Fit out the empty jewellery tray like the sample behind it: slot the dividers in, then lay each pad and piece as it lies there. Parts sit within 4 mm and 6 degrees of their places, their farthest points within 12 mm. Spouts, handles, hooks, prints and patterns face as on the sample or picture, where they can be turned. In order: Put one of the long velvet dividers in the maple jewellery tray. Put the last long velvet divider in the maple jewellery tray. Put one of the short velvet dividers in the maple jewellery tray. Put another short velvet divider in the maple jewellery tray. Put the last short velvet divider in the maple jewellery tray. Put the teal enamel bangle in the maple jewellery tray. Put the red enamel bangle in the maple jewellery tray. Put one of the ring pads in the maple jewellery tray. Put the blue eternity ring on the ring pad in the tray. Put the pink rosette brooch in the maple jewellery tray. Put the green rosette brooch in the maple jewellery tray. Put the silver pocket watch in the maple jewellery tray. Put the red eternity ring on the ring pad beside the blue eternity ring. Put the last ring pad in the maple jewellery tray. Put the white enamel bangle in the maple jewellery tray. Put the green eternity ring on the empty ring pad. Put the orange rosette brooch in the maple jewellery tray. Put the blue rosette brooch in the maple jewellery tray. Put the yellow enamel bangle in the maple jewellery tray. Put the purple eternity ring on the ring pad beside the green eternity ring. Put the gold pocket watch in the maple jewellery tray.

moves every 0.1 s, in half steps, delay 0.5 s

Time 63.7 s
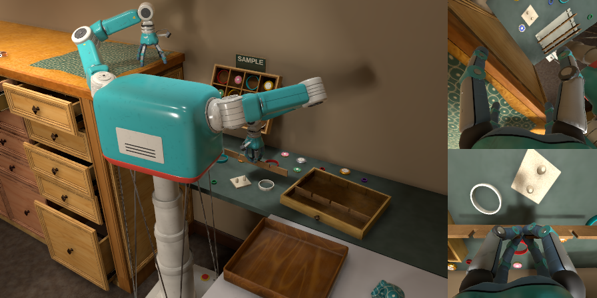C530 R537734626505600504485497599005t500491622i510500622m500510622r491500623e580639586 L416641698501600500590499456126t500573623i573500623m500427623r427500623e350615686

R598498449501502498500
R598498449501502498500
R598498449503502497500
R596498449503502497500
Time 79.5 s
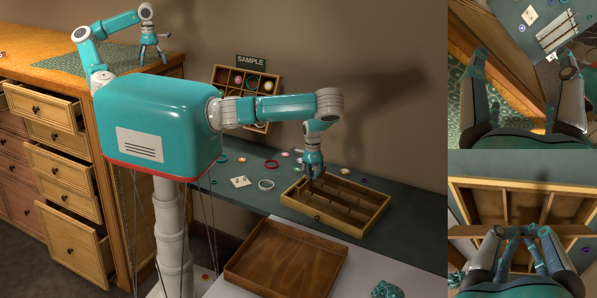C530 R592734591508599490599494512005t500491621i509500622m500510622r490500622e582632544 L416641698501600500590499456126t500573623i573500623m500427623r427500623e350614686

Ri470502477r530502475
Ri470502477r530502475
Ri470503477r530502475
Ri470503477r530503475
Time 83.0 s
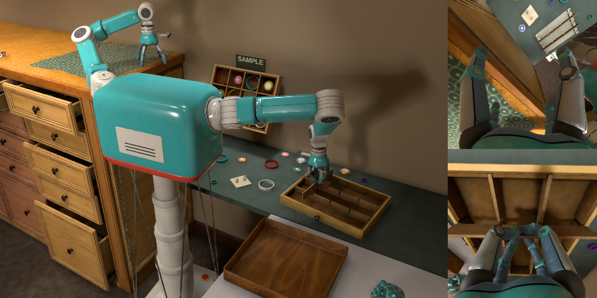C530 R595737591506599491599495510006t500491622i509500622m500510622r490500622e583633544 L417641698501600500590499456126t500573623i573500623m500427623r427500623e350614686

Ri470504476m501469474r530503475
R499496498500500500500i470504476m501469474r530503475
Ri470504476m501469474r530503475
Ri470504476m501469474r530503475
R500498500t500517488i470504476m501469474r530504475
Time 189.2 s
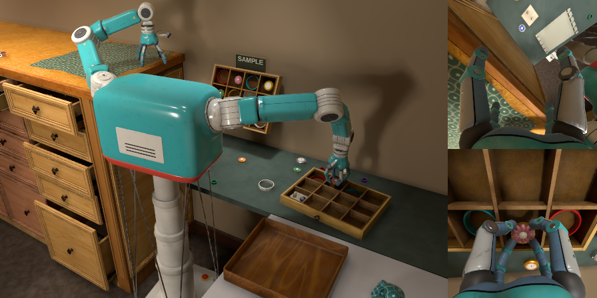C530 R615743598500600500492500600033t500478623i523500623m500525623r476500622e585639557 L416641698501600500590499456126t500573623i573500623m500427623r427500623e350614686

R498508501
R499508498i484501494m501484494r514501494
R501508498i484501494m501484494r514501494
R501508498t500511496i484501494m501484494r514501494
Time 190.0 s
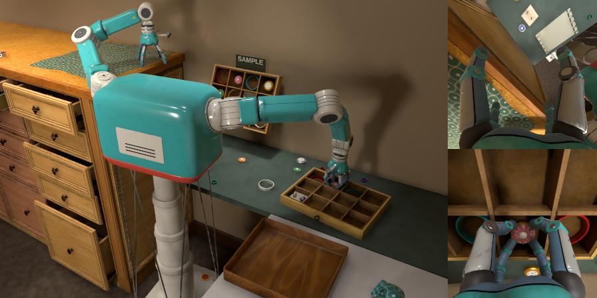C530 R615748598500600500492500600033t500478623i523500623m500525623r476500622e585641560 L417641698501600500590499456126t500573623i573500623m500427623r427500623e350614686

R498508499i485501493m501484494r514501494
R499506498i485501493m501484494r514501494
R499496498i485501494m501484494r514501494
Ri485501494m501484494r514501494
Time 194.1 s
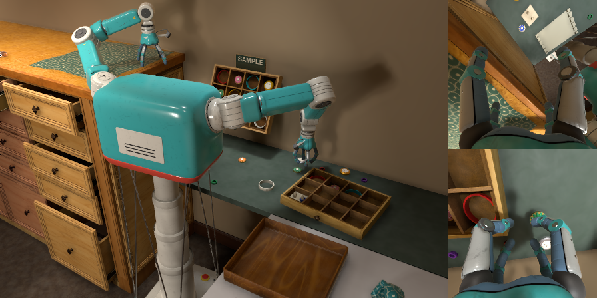C530 R585739635500600500499500600041t500473623i528500623m500528623r472500623e581637584 L416641698501600500590499456126t500573623i573500623m500427623r427500623e350614686

hold
hold
hold
hold
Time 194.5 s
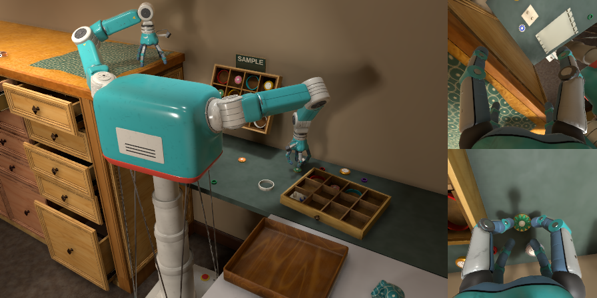C530 R582745639500600500499500600041t500473623i528500623m500528623r472500623e580640588 L417641698501600500590499456126t500573623i573500623m500427623r427500623e350615686

R499508498500488500500t500494500i505500500m500505500r495500500
R501518498500474500500
R501522498500468500500m500504500
R500524500500468500500
R498528499500480500500
R498526499
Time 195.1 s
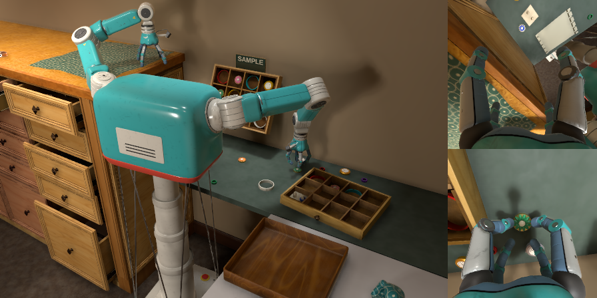C530 R582745639500600500496500600043t500472623i528500623m500529623r472500623e580641588 L416641698501600500590499456126t500573623i573500623m500427623r427500623e350615686

R501514498
R499502498
R499500498
hold
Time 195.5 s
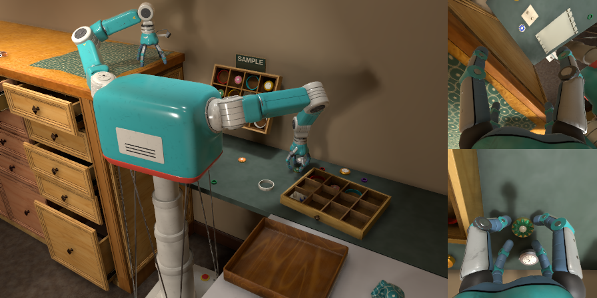C530 R582751639500600499475501597052t500467623i533500623m500532623r468500623e579646589 L416641698501600500590499456126t500573623i573500623m500427623r427500623e350615686

Rt500503500i495500500m500496500r504500500
Rt500504500m500495500r505500500
Rt500504500i495500500
R499502498t500504500i495500500m500495500r505500500
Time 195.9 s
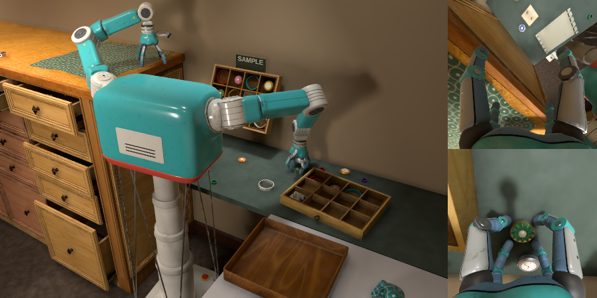C530 R582753639500600500475500597051t500467623i533500623m500532623r468500623e579647590 L416641698501600500590499456126t500573623i573500623m500427623r427500623e350615686

Rt500504500i495500500m500495500r505500500
Rt500504500i495500500m500495500r505500500
Rt500504500i495500500m500495500r505500500
Rt500504500i494500500m500495500r505500500
R499502496500500500500t500501500i497500499m500497499r502500499
Rt500504498i491500496m500492497r508500497
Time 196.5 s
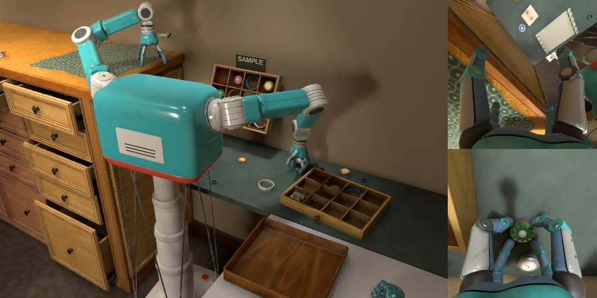C530 R582753639500600500475500597041t500472623i527500623m500527623r472500623e579647590 L416641698501600500590499456126t500573623i573500623m500427623r427500623e350615686

R501502496t500509496i486500494m500486494r513500494
Rt500510496i484500494m500485494r515500494
Ri485500494
hold
hold
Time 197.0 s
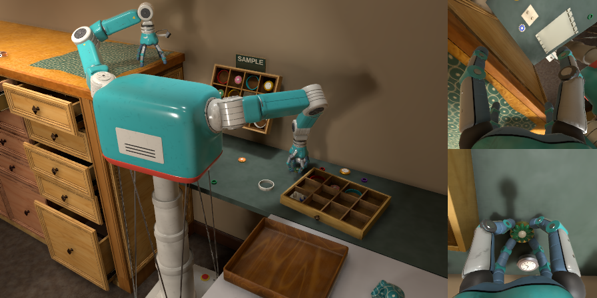C530 R582753639500600500475500597036t500475623i524500624m500524623r475500623e579647589 L416641698501600500590499456126t500573623i573500623m500427623r427500623e350615686

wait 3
R499480498
R500456494
R501434482500502500500e510448474 Le500498500
R503426461500504500500e513440456
R508440429500508500500e516448430
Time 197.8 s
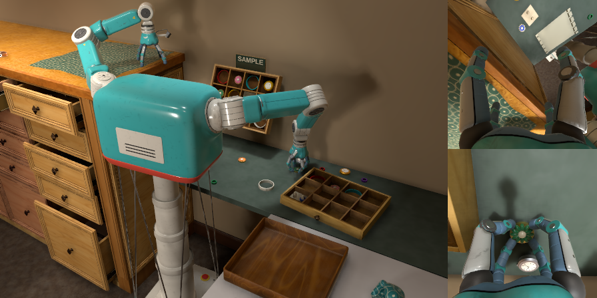C530 R582753639500600500475500597034t500476623i523500623m500523623r476500622e579647589 L416641698501600500590499456126t500573623i573500623m500427623r427500623e350615686

R511466403500512500500e515458411
R511486391500514500500e511474412
R511492391500512500500e508486402
R510500395499512502500e503494405
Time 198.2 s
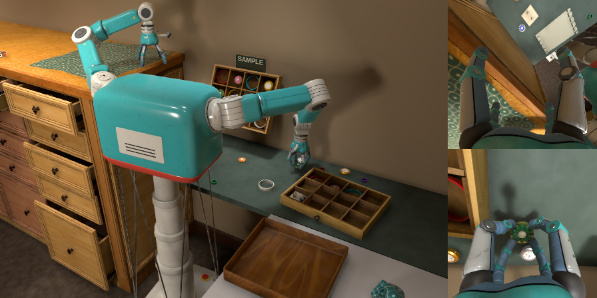C530 R583741635500600500476500597034t500476623i523500623m500523623r476500622e581637583 L416641699501600500590499456126t500573623i573500623m500427623r427500623e350614686

R509504405499510502500e498498422
R506510431500508500500
R505516456
R502512478498502499500
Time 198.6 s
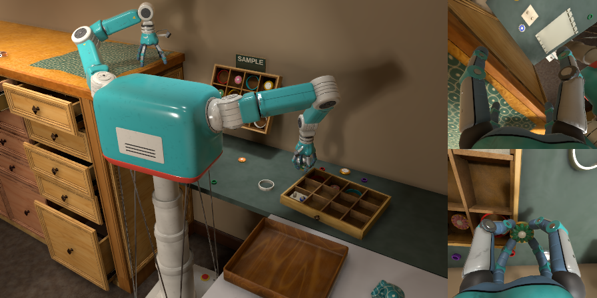C530 R585737613500600500485500599034t500476623i523500623m500523623r476500622e584631563 L417641698501600500590499456126t500573623i573500623m500427623r427500623e350614686

hold
hold
hold
hold
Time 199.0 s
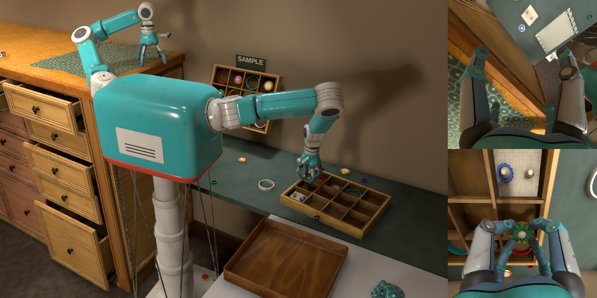C530 R586740597500600500491500600034t500476623i523500623m500523623r476500622e583631551 L416641698501600500590499456126t500573623i573500623m500427623r427500623e350614686

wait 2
R500500500
R499504502
R498508501
R498510501
R498510499
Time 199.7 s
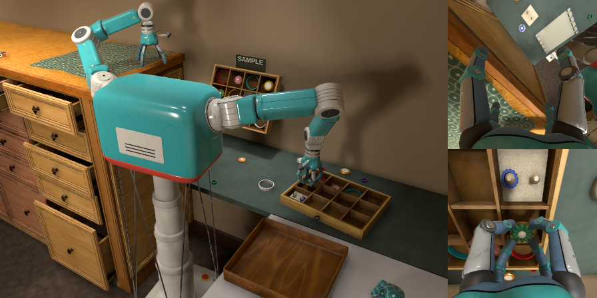C530 R587740596500600499492501600034t500476623i523500623m500523623r476500622e583631551 L416641698501600500590499456126t500573623i573500623m500427623r427500623e350614686

R501508498
R501508498
R500508500
R498510499
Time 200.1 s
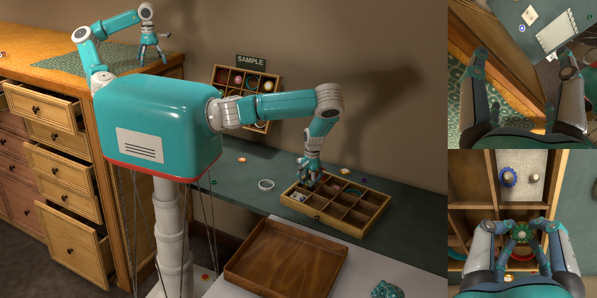C530 R587742597500600500492500600034t500476623i523500623m500523623r476500622e583632552 L416641698501600500590499456126t500573623i573500623m500427623r427500623e350614686

R498510499
R499508498
R501508498
R500508500
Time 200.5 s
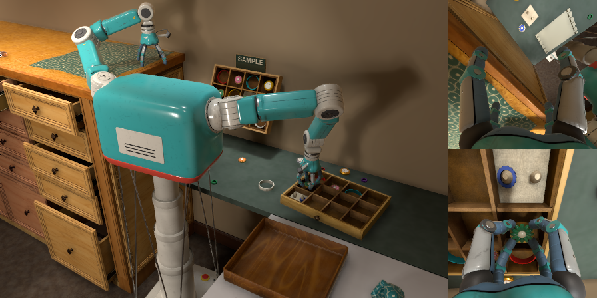C530 R587745597500600500492500600034t500476623i523500623m500523623r476500622e584634554 L416641698501600500590499456126t500573623i573500623m500427623r427500623e350614686

R500508500
R501508498
R499510498
R498510499
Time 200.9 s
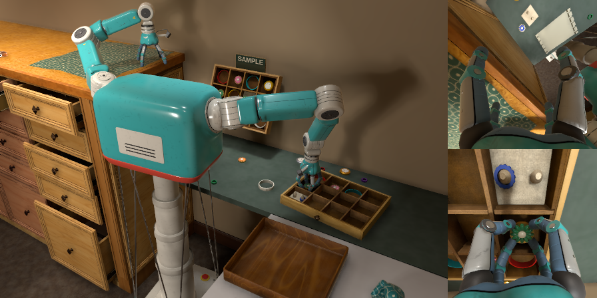C530 R587747597500600499492501600034t500476623i523500623m500523623r476500622e584635555 L416641698501600500590499456126t500573623i573500623m500427623r427500623e350614686

R500508500
R500506500
hold
R499498498
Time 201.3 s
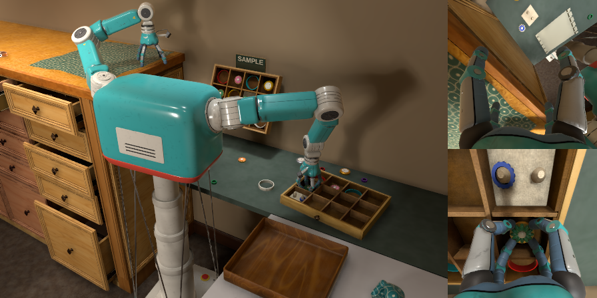C530 R587750597500600499492501600034t500476623i523500623m500523623r476500622e584637556 L416641698501600500590499456126t500573623i573500623m500427623r427500623e350614686

hold
hold
hold
R500498500t500510496i486499494r513499495
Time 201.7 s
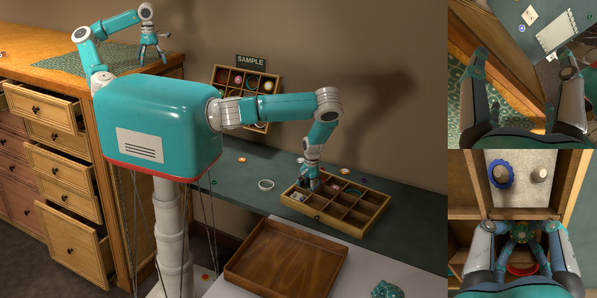C530 R587751597500600500492500600034t500476623i523500623m500523623r476500622e585638557 L416641698501600500590499456126t500573623i573500623m500427623r427500623e350614686

hold
Rt500507497i490499496m500490496r510499497
Rt500502499i497500499m500497499r503500499
Rt500499500i501500500m500501500r499500500
Rt500498500i502500500m500502500r498500500
R498498499m500502500
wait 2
Rr499500500
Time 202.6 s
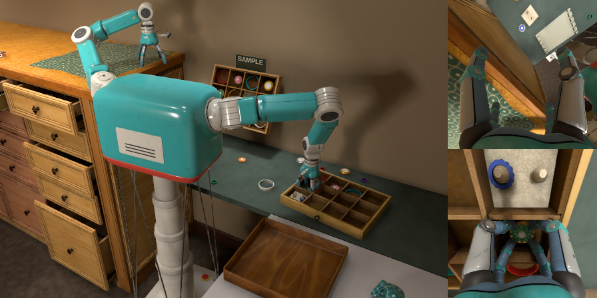C530 R587751597500600500492500600035t500475623i524500623m500524623r475500623e585638557 L416641698501600500590499456126t500573623i573500623m500427623r427500623e350614686

Ri501500500m500502500
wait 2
R498480499
R499460502m500503500
R500440508500498500500i502500500
R498432514
R499454510t500499500
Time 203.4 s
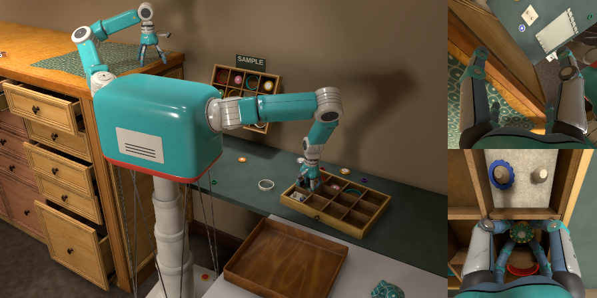C530 R587751597500600500492500600038t500473623i525500623m500524623r474500623e585638557 L417641698501600500590499456126t500573623i573500623m500427623r427500623e350614686

hold
R500498500r499500500
hold
hold
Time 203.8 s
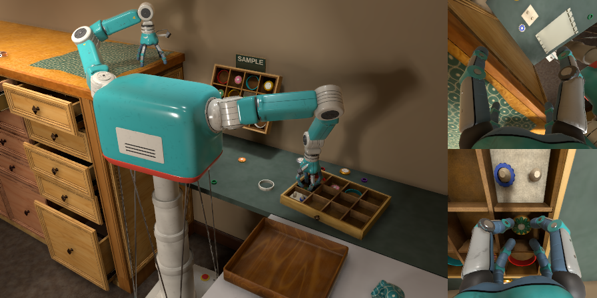C530 R587742598500600500491500600040t500473623i526500623m500527623r473500623e583632552 L416641698501600500590499456126t500573623i573500623m500427623r427500623e350614686

hold
R499486539500496500500t500491500i509500500m500510500r491500500
R497476580500492500500t500482500i518500500m500518500r482500500
R496480599500490500500t500483500i518500500m500518500r482500500
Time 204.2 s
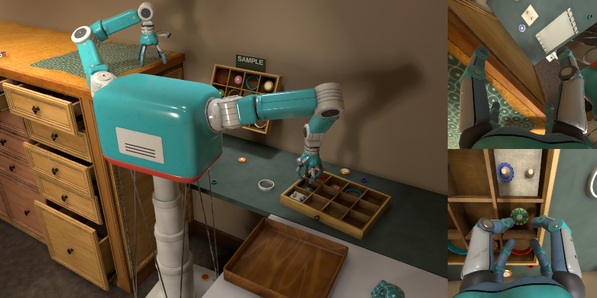C530 R587738599500600500491500600041t500473623i527500623m500527623r473500623e583631551 L417641698501600500590499456126t500573623i573500623m500427623r427500623e350614686

R496492601500490500500t500489500i512500500m500512500r488500500e499510581
R498496599501490498500e495516590
R498498599501490498500e490518585
R496500599502490501500e486526583
R497506597502492501500e480528582
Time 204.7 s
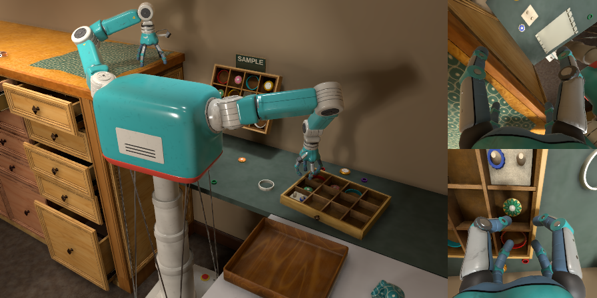C530 R586736608500600500488500599056t500465623i534500623m500534623r466500623e584632557 L417641698501600500590499456126t500573623i573500623m500427623r427500623e350614686

R497520582500492500500e479540573
R497532568e478546562 Le500502500
R498536541501496498500
R499532518
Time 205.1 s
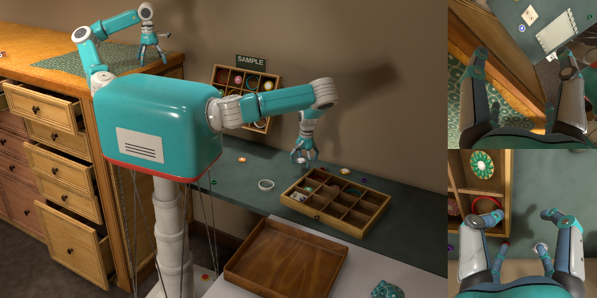C530 R586735633500600499480501598079t500454623i546500623m500546623r454500623e582636580 L416641698501600500590499456126t500573623i573500623m500427623r427500623e350614686

R499518504
R501506498502500501500
hold
hold
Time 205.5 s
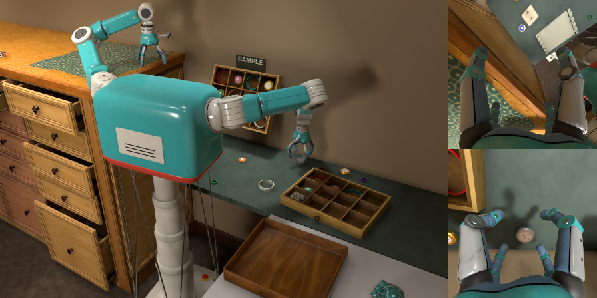C530 R585741650500600499475501597079t500454623i546500623m500546623r454500623e577645593 L417641699501600500590499456126t500573623i573500623m500427623r427500623e350614686

hold
hold
hold
R498500499
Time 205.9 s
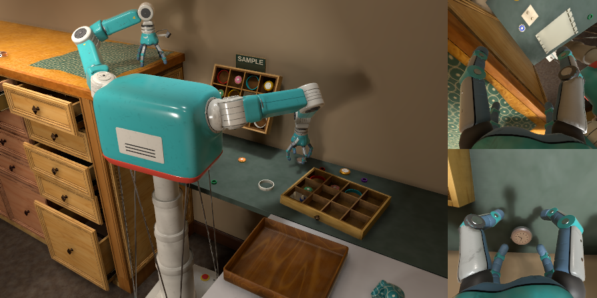C530 R586745651500600500474500597079t500454623i546500623m500546623r454500623e577648594 L416641698501600500590499456126t500573623i573500623m500427623r427500623e350614686

R499504498
R501508498
R501508498
R499508498
R499508498
R499510498
